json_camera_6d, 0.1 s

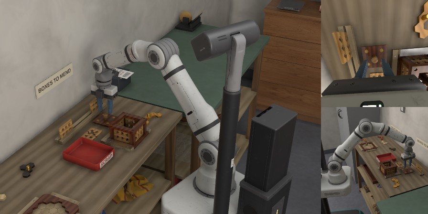R -245 11 2125, -1 86 51, 90 23 -38, 40. Base. Camera 1167, 1 -86 -51
{"arm": {"position": [-0.245, 0.011, 2.125], "rotation": [0.444, -0.455, 0.772, 0.896, 0.234, -0.377], "gripper": 0.040}, "base": [0.000, 0.000, 0.000]}

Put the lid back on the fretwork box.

{"arm": {"position": [-0.245, 0.012, 2.125], "rotation": [0.444, -0.456, 0.772, 0.896, 0.237, -0.376], "gripper": 0.040}, "base": [0.000, 0.000, 0.000]}
